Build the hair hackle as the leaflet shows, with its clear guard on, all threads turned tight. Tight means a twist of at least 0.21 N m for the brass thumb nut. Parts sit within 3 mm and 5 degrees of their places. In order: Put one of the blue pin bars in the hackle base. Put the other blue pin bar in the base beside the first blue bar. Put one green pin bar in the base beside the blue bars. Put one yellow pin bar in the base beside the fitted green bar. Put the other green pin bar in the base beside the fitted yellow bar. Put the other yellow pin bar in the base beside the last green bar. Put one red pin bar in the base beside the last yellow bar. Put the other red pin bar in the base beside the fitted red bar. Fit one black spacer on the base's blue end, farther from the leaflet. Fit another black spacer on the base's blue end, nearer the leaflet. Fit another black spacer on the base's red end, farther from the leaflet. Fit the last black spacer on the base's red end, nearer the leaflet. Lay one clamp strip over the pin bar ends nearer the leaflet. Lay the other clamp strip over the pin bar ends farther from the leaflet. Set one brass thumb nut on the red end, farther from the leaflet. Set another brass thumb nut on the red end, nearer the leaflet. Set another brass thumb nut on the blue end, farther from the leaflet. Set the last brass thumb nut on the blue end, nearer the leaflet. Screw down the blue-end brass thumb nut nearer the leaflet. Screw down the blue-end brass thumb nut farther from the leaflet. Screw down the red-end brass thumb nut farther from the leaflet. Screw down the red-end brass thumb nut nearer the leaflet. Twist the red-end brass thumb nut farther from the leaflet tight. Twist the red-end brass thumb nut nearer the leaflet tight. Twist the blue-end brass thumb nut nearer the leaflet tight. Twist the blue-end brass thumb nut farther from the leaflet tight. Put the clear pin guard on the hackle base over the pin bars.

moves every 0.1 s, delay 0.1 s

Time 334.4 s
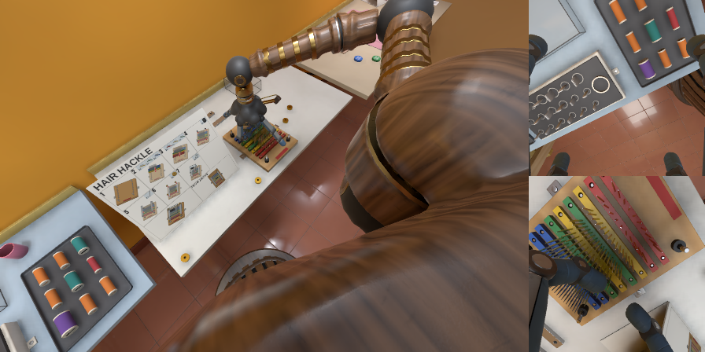C561 R488662393510599507442511420037t500472663i646500658m500529663r354500657e580556382 L319608224500600500544500590196t500610679i610500679m500390679r390500679e362559131

R487498519500517502500
R487501518499517501500
R486499518500517501500
R486499518500517502500
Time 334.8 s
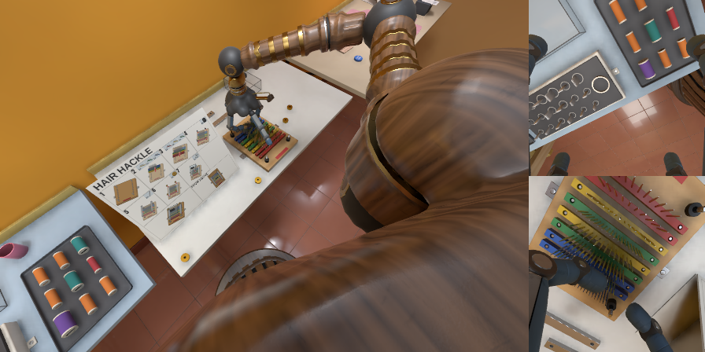C561 R481662402510599503422509438037t500472663i646500658m500529663r354500657e574560384 L319608224500600500544500590196t500610679i610500679m500390679r390500679e362559131

R487499518500517502500
R488500518501518502500e483506504
R487500518501518502500e482503504
R486499518500517502500
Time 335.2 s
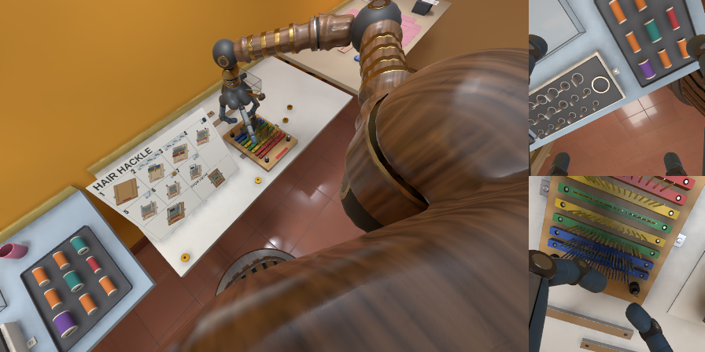C561 R475661410508600500408507462037t500472663i646500658m500529663r354500657e568563385 L319608224500600500544500590196t500610679i610500679m500390679r390500679e362559131

R486499518500517502500
R487499518501517501500
R488500518501517501500
R487500518501517502500e483504502
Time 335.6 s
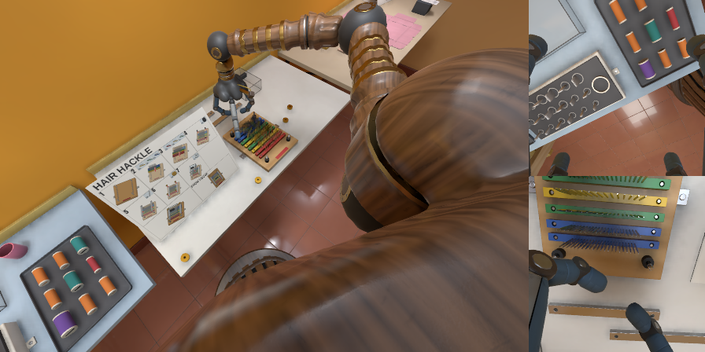C561 R468661418506600498401506489037t500472663i646500658m500529663r354500657e561565387 L319607224500600500544500590196t500610679i610500679m500390679r390500679e362559131

R487499518501518502500
R486499517501518502500
R486500517501517501500
R487499518501517501500
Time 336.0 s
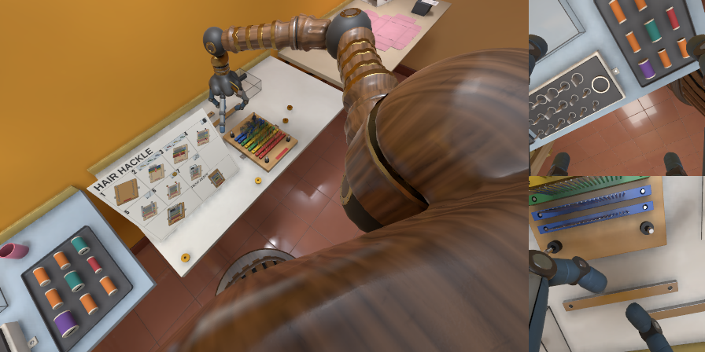C561 R461662426503600498401504517037t500472663i646500658m500529663r354500657e554568387 L319609224500600500544500590196t500610679i610500679m500390679r390500679e363560131

R487499518502517502500e482502501
R487499518502517502500e480501501
R487499517502517501500
R487502517501518501500
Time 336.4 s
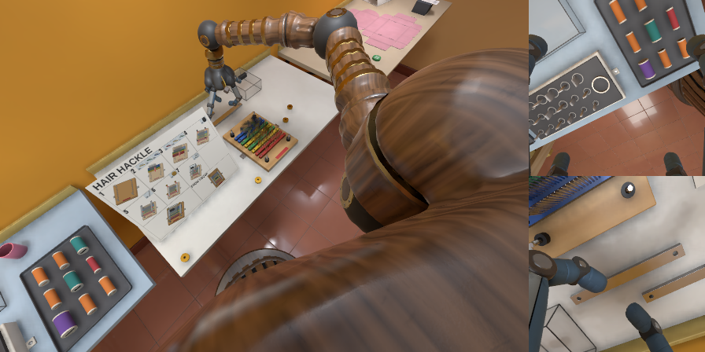C561 R455661434501600498410502543037t500472663i646500658m500529663r354500657e546568388 L319607224500600500544500590196t500610679i610500679m500390679r390500679e363559131

R487515516501516501500
R489529514502514501500
R494536509502509501500e480521497
R499534504e487518497
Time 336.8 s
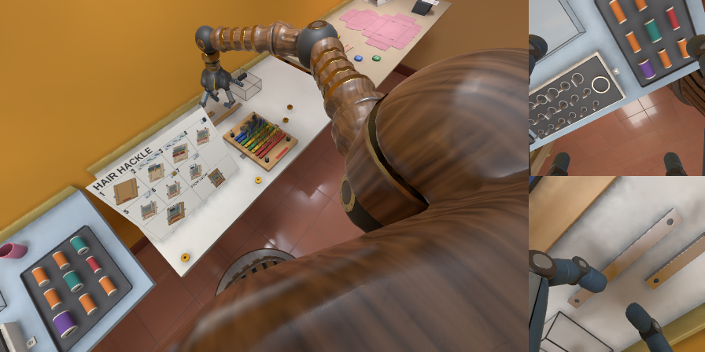C561 R449670441500600499422501563037t500472663i646500658m500529663r354500657e536574387 L319608224500600500544500590196t500610679i610500679m500390679r390500679e363559131

R501526500501501501500
R502516499
R502507499
hold
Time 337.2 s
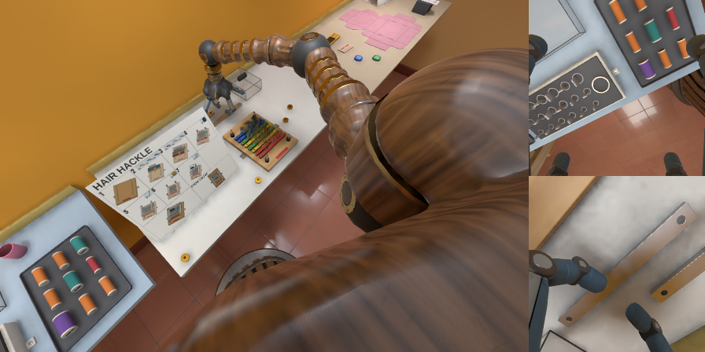C561 R449680442500600500423500564037t500472663i646500658m500529663r354500657e533580386 L319607224500600500544500590196t500610679i610500679m500390679r390500679e363559131

hold
R501506500
R501513500
R502520500
